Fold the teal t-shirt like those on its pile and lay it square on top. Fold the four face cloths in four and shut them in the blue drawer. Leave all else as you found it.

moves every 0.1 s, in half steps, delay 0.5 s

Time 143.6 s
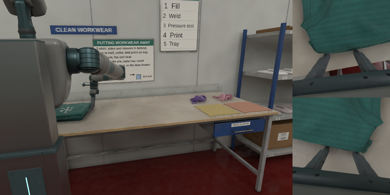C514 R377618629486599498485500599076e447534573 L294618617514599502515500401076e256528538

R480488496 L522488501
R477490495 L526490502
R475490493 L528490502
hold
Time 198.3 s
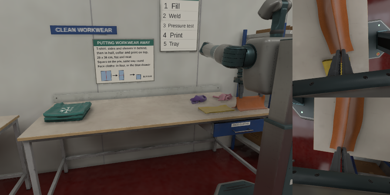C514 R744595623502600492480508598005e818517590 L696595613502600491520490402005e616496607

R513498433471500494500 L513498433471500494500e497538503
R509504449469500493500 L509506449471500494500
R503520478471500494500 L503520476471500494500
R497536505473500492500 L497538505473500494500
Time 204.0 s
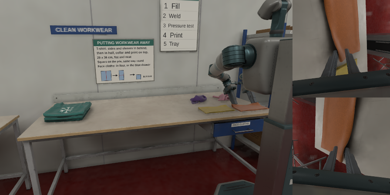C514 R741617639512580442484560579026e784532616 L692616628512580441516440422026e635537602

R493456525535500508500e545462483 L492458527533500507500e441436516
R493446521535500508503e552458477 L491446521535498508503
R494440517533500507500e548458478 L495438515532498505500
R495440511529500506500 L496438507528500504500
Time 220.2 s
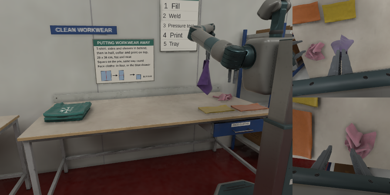C514 R704576678500600500480500598060e772509625 L639519664500600499402500480005e590468596

hold
hold
hold
hold
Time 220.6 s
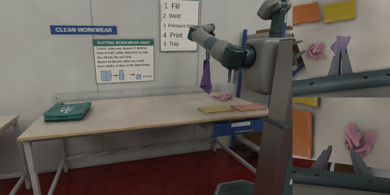C514 R704576678500600500480500598060e772509625 L639519664500600499402500480005e590468596

hold
hold
hold
hold
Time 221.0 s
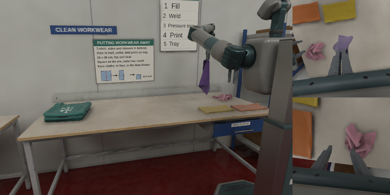C514 R704576678500600500480500598060e772509625 L639519664500600499402500480005e590468596

hold
hold
hold
hold
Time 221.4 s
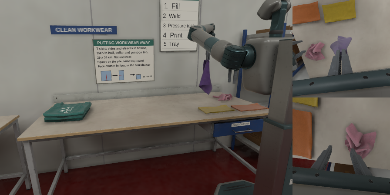C514 R704576678500600500480500598060e772509625 L639519664500600499402500480005e590468596

hold
hold
hold
hold
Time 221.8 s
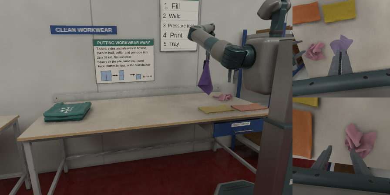C514 R704576678500600500480500598060e772509625 L639519664500600499402500480005e590468596

hold
hold
hold
R493496494499502504500 Le501498504
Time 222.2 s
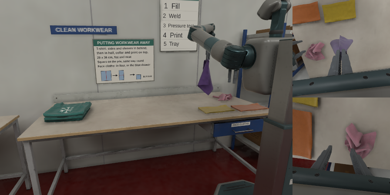C514 R704576678500600500480500598060e772509625 L639519664500600499402500480005e590468596

R486494491500502510500
R477492485501504516500
R468492479499506522497
R460488475498508530500 L499498496
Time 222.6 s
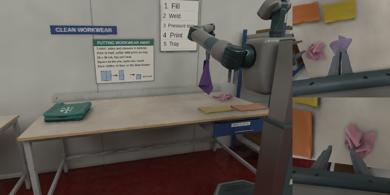C514 R704576678500600500480500598060e772509625 L639519664500600499402500480005e590468596

R453486471497508534500
R449486470498508538500
R450484469498510538500
R450486469498510538500
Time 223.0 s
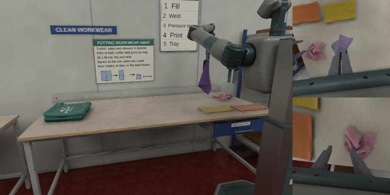C514 R702576676494600500481499598060e774509624 L639519664500600499402500480005e589467596

R449484470498510538497
R447486470498508538500
R448484468498508538500e531532480
R448484468498508538500
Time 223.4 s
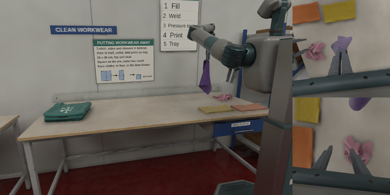C514 R694574672475597500486497599057e781514621 L639519664500600499402500480005e589467596

R450484469498510538500
R448486468498510538500
R450486469498510538497
R448486468498508538500
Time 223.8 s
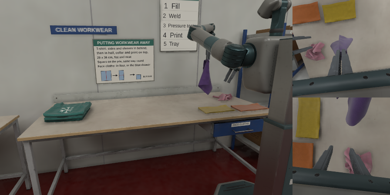C514 R686572668454589501493495600054e787520617 L639519664500600499402500480005e589467596

R449486470498508538500
R447486470497508540500
R450486469498510538500
R453486471498510536500
